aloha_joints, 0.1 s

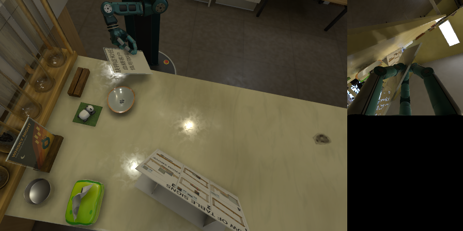R joints 84 -18 114 44 -99 -126, 292 -97 835, 81 55 -20, -8 44 89, 0, tips 0 -10 152, 5 3 152, -6 3 150. Torso joints 654. Base. Camera 1019 -119 1673, -37 17 -91, 20 97 10
[1.473, -0.310, 1.986, 0.759, -1.720, -2.199, 0.00, 0.000, -0.010, 0.152, 0.005, 0.003, 0.152, -0.006, 0.003, 0.150, 0.654, 0.000, 0.000, 0.000]

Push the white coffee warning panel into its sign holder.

[1.526, -0.333, 2.068, 0.796, -1.582, -2.278, 0.28, 0.000, 0.024, 0.127, -0.028, -0.020, 0.116, 0.023, -0.018, 0.121, 0.654, 0.000, 0.000, 0.000]
